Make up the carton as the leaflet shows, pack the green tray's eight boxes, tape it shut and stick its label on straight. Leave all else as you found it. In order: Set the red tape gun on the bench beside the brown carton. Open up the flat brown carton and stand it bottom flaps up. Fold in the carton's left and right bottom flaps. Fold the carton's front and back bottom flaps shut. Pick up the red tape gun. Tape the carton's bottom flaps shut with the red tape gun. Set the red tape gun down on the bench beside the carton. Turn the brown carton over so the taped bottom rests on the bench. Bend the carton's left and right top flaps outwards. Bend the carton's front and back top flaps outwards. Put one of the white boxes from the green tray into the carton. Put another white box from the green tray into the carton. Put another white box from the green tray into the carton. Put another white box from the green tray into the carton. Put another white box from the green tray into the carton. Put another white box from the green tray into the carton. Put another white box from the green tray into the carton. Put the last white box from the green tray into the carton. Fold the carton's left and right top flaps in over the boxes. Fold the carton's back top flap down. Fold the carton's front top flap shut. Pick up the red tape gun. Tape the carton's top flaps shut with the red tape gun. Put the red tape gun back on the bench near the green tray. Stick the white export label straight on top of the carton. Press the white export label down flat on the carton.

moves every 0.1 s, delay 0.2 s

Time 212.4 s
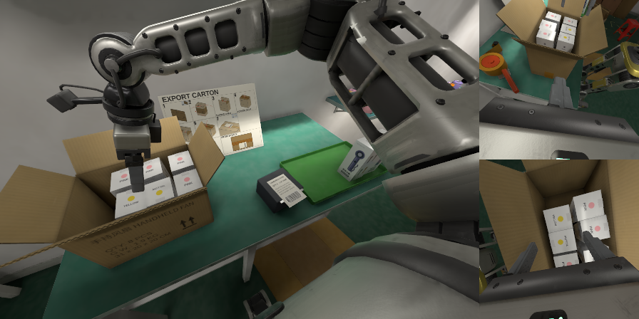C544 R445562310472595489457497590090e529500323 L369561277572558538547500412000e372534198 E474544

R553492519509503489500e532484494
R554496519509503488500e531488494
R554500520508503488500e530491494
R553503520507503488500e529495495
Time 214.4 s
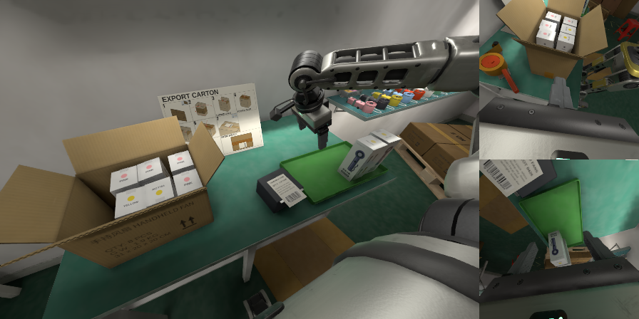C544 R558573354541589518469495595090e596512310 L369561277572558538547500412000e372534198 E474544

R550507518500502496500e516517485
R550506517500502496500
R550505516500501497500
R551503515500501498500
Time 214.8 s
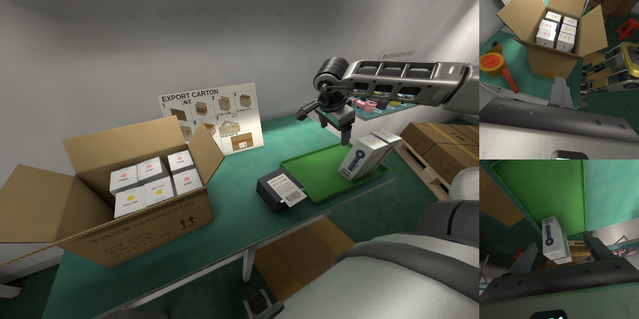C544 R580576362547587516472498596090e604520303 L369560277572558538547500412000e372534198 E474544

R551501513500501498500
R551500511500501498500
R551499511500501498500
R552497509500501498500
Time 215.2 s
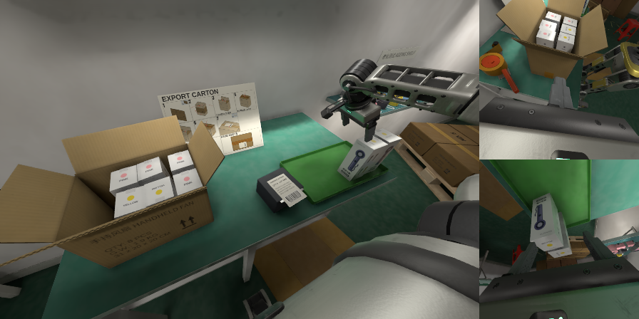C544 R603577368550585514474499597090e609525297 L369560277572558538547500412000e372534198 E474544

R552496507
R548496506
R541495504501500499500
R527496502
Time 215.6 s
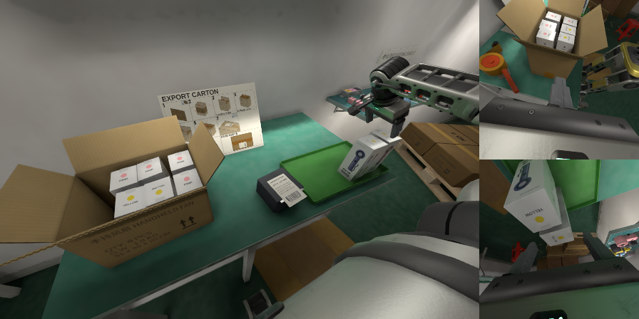C544 R627576371552585513475500597090e611528293 L369560277572558538547500412000e372534198 E474544

R514498501500500499500
R506499501
hold
hold
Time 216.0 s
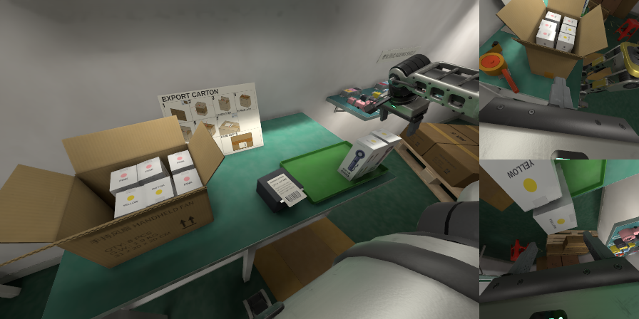C544 R637575372553584513475500597090e612529292 L369560277572558538547500412000e372534198 E474544

hold
R499512503500494500500
R499525504500489500500
R500531502500492500500
R499531501
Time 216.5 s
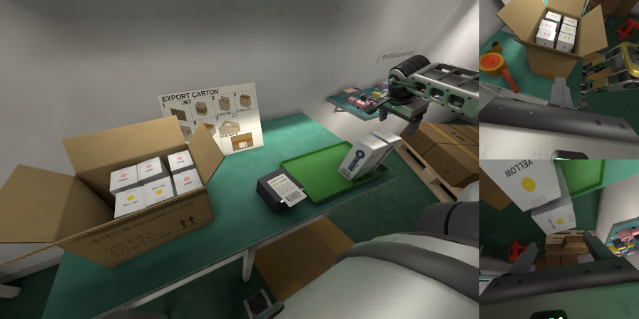C544 R637577373552584515472500596090e612529292 L369560277572558538547500412000e372534198 E474544

R499521500
R500510500
hold
hold
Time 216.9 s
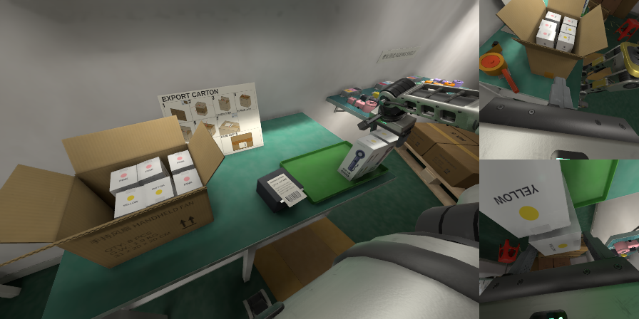C544 R637589373551584519465500594090e612530292 L369560277572558538547500412000e372534198 E474544

R500500500500500500497
hold
R500500500500500500497
hold
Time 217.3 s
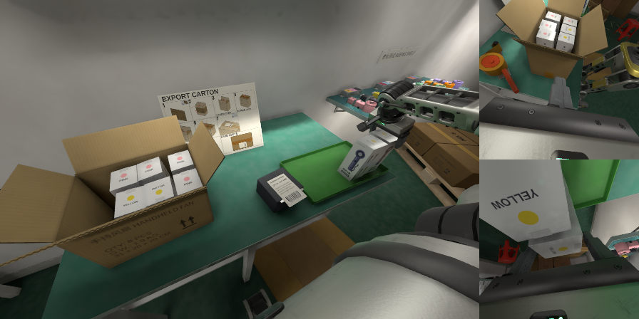C544 R637590373551584519465500594087e612530292 L369560277572558538547500412000e372534198 E474544

R500500500500500500497
hold
R500500500500500500497
hold
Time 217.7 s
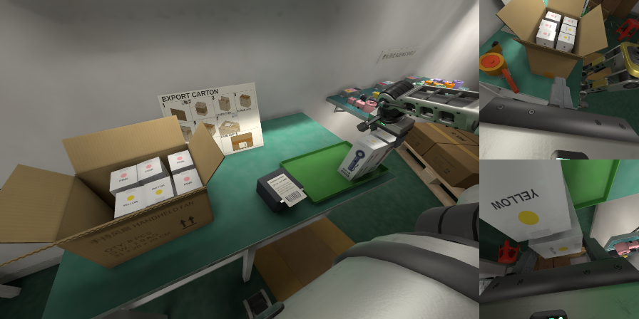C544 R637590373551584519465500594081e612530292 L369560277572558538547500412000e372534198 E474544

R500500500500500500497
hold
R500500500500500500497
hold
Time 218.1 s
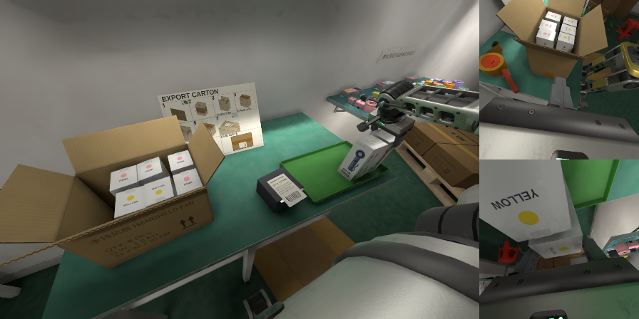C544 R637590373551584519465500594075e612530292 L369560277572558538547500412000e372534198 E474544

hold
hold
R500477500
R500454500
R499444500
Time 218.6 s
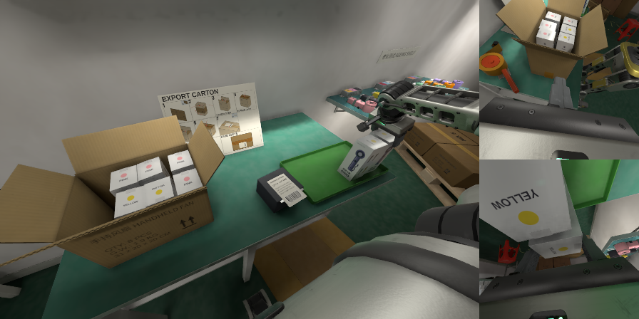C544 R637590373551584519465500594073e612530292 L369560277572558538547500412000e372534198 E474544

R500444500
R500445500
R500446500
R500446500
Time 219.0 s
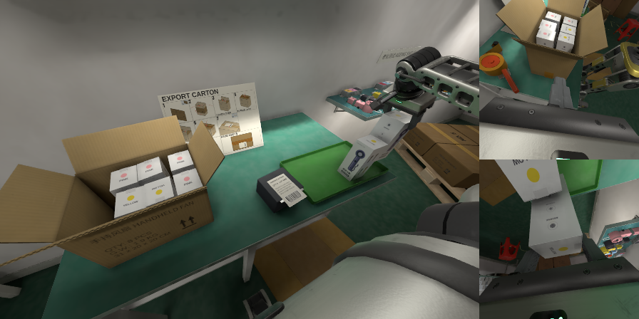C544 R637568373551584519465500594073e612529291 L369560277572558538547500412000e372534198 E474544

R498449501501500501500
R491463504506504505500
R483476507510508509500
R478483507510509511500
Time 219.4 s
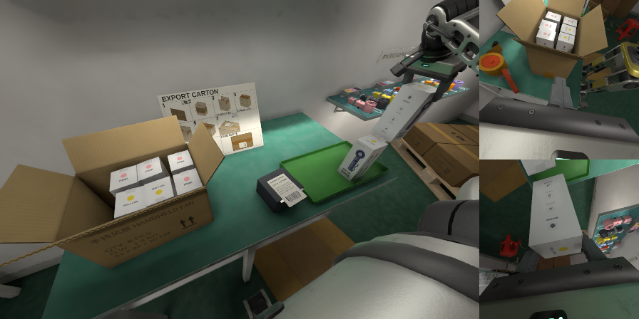C544 R637544373550584519465500594073e610524295 L369560277572558538547500412000e372534198 E474544

R475486506510510512500
R473488503509511513500
R472489501508510513500
R470489499507510513500
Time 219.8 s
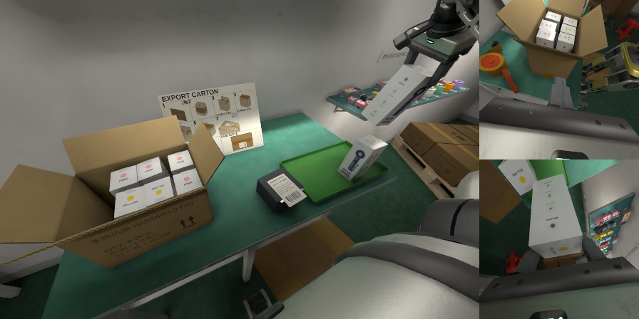C544 R628536376539588526479481596073e608521298 L369560277572558538547500412000e372534198 E474544

R469490497505511514500e499494500
R467492496504511514500e500494498
R467493494504512514500e500497500
R466494493502512514500
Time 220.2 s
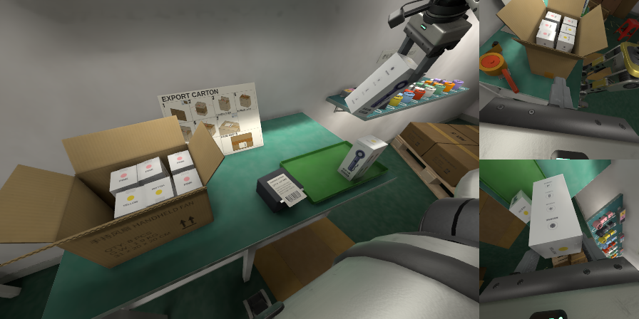C544 R615532376525592530501469595073e607519298 L369561277572558538547500412000e372534198 E474544

R464494492501512514500
R462494491501512514500
R462494490500513514500
R461494490498513514500
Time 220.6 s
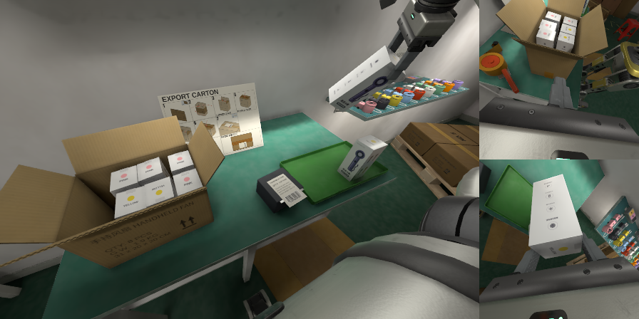C544 R599529373511595531525468591073e607518299 L369561277572558538547500412000e372534198 E474544

R460495489497513514500
R459495488497513513500
R458495487497514513500
R457495486496514513500
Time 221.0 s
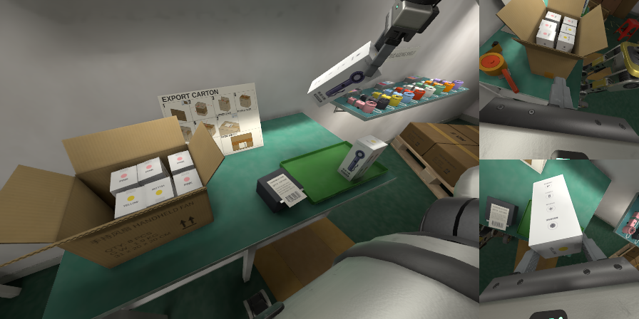C544 R582527369497596528548477585073e606517300 L369561277572558538547500412000e372534198 E474544

R456495485494513512500e495493504
R455495485493513512500e494491505
R454495485494514511500
R454496485493514510500
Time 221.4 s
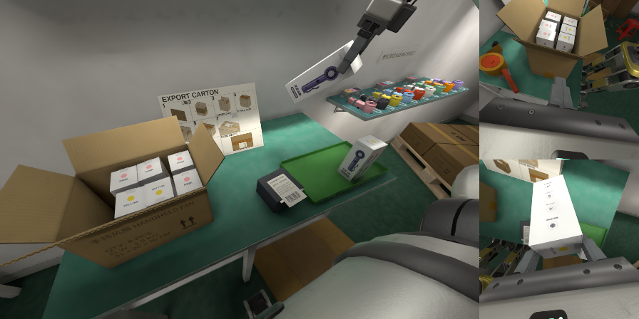C544 R563525363484596523567494574073e604515302 L369561277572558538547500412000e372534198 E474544

R457496485492513509500
R474497490495508506500
R492498497
hold
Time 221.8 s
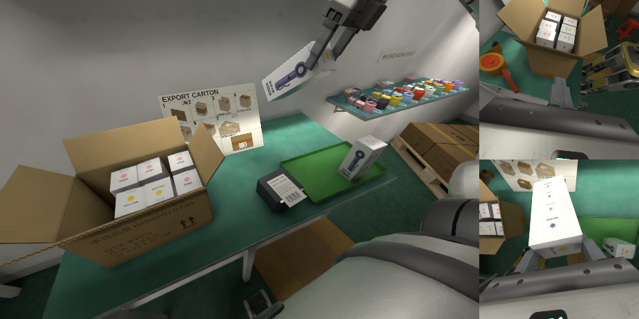C544 R542524356474595517581512558073e600512306 L369561277572558538547500412000e372534198 E474544

hold
hold
hold
R480497493497506505500
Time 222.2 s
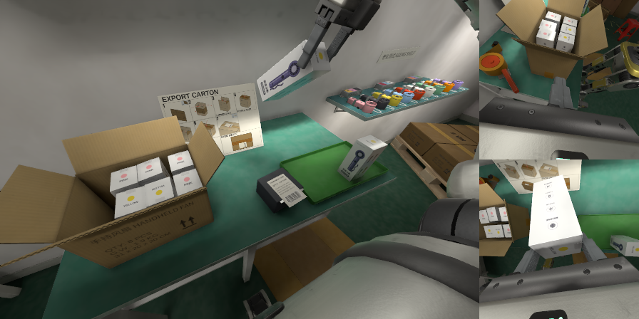C544 R540524355473595516582514556073e599512306 L369561277572558538547500412000e372534198 E474544

R458495485493512508500
R449495482491514508500e484486510
R450495482490514507500
R451494483489514507500
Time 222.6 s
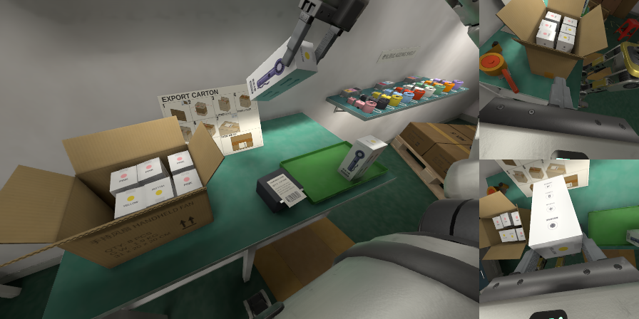C544 R528523351467594513586524544073e597510308 L369561277572558538547500412000e372534198 E474544

R450494483489514507500
R449494482489514506500
R449494482489514505500e472483510
R448494483489514504500
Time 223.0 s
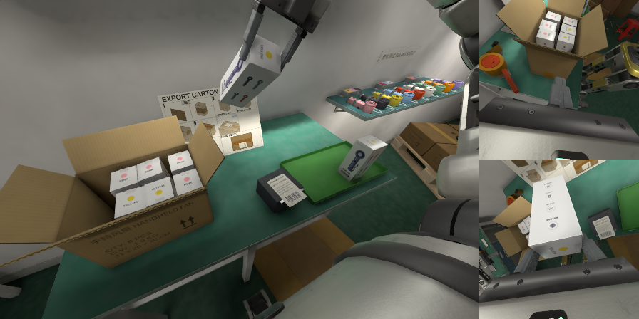C544 R506520344460592505590538520073e587504313 L369561277572558538547500412000e372534198 E474544

R448495483489514504500
R449495483488514504500
R449495483488514503500
R449495483489514502500
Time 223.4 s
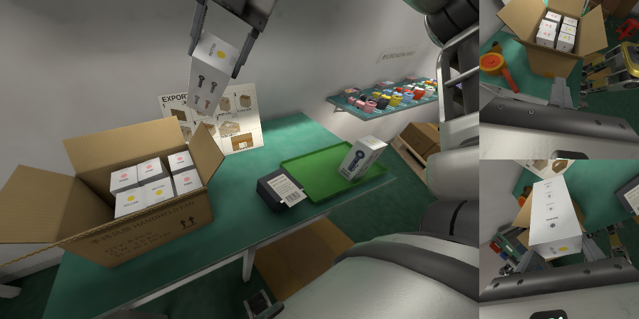C544 R483519336455590497589544493073e573497318 L369561277572558538547500412000e372534198 E474544

R449496484489514501500
R449496484488514501500e456488499
R449497485488515501500e456489496
R450498485488514500500e455493494
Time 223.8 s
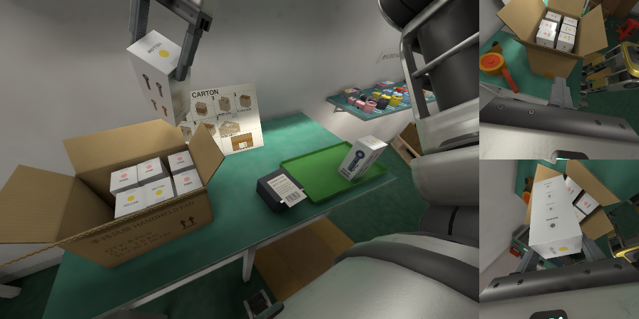C544 R460517329452588491584542466073e555492321 L369561277572558538547500412000e372534198 E474544

R451500486488514499500e453496492
R451502487489514498500
R452504487489514498500
R454508488489514498500
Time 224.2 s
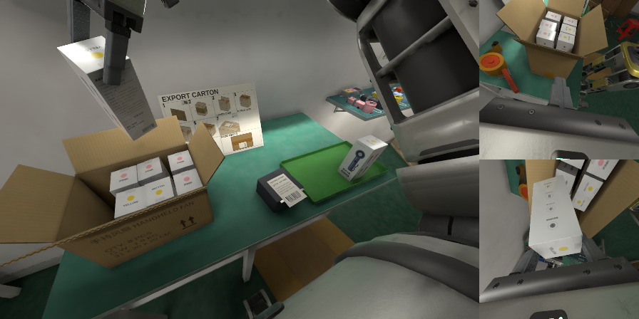C544 R437517323451586485574532441073e535488318 L369561277572558538547500412000e372534198 E474544

R455511490489514498500
R457516491489514497500
R459522491489514496500
R465527494490513497500
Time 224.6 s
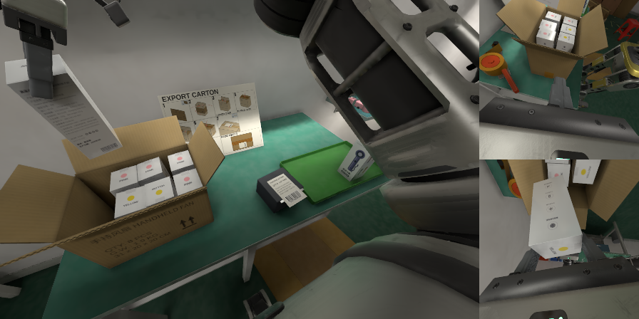C544 R416521318451585480560516422073e513491312 L369561277572558538547500412000e372534198 E474544

R473529496492511498500
R484521499495508499500
R492511499498504500500
R497504500
